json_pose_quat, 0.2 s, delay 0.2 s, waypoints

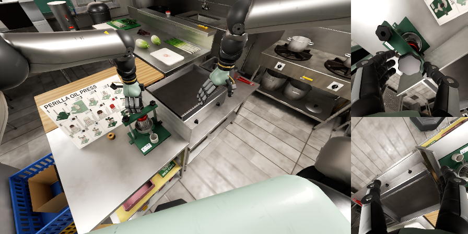R 514 -302 332, 0 0 -100, 0 100 0, 126, tips 0 -75 145, 23 74 147, 0 74 147, -23 74 147. L 622 59 257, -1 1 -100, 94 -33 -1, 63, tips 0 41 145, 23 -39 147, 0 -39 147, -23 -39 147. Base. Camera 131 -20 727, 61 -15 -78, -24 -97 0
{"right": {"position": [0.514, -0.302, 0.332], "rotation": [0.001, 0.000, -1.000, -0.001], "gripper": 0.126, "thumb": [0.000, -0.075, 0.145], "index": [0.023, 0.074, 0.147], "middle": [0.000, 0.074, 0.147], "ring": [-0.023, 0.074, 0.147]}, "left": {"position": [0.622, 0.059, 0.257], "rotation": [0.006, -0.815, -0.580, 0.003], "gripper": 0.063, "thumb": [0.000, 0.041, 0.145], "index": [0.023, -0.039, 0.147], "middle": [0.000, -0.039, 0.147], "ring": [-0.023, -0.039, 0.147]}, "base": [0.000, 0.000, 0.000]}

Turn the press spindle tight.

{"right": {"position": [0.514, -0.303, 0.332], "rotation": [0.000, 0.000, -1.000, 0.000]}, "left": {"position": [0.621, 0.059, 0.257], "rotation": [0.006, -0.467, -0.884, 0.001], "thumb": [0.000, 0.040, 0.145]}}
